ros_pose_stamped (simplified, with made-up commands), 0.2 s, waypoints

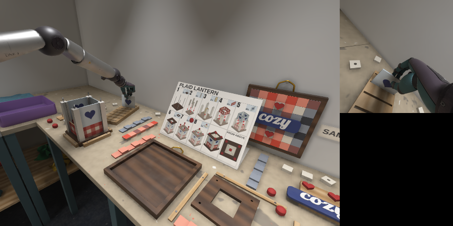R 815 289 99, 19 9 -98, 88 43 21, 12, tips 15 34 125, 23 60 125, 6 60 125, -10 40 66, -21 39 60. Base. Camera 239 -646 466, 67 62 -41, 69 -72 4
pose: {position: {x: 0.8147, y: 0.2895, z: 0.0992}, orientation: {x: 0.528, y: 0.842, z: 0.089, w: 0.058}}
gripper: {position: 0.0117}
thumb: {thumb_x: 0.0148, thumb_y: 0.0337, thumb_z: 0.1246}
index: {index_x: 0.0235, index_y: 0.0604, index_z: 0.1252}
middle: {middle_x: 0.0064, middle_y: 0.0604, middle_z: 0.1250}
ring: {ring_x: -0.0099, ring_y: 0.0404, ring_z: 0.0662}
little: {little_x: -0.0215, little_y: 0.0387, little_z: 0.0597}
base: {forward: 0.0000, left: 0.0000, turn_left: 0.000}

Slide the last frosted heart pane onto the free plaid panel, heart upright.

pose: {position: {x: 0.8147, y: 0.2895, z: 0.0993}, orientation: {x: 0.528, y: 0.842, z: 0.088, w: 0.058}}
gripper: {position: 0.0019}
thumb: {thumb_x: 0.0148, thumb_y: 0.0397, thumb_z: 0.1246}
index: {index_x: 0.0235, index_y: 0.0564, index_z: 0.1252}
middle: {middle_x: 0.0064, middle_y: 0.0564, middle_z: 0.1250}
ring: {ring_x: -0.0100, ring_y: 0.0403, ring_z: 0.0659}
little: {little_x: -0.0210, little_y: 0.0392, little_z: 0.0591}
base: {forward: 0.0000, left: 0.0001, turn_left: 0.000}
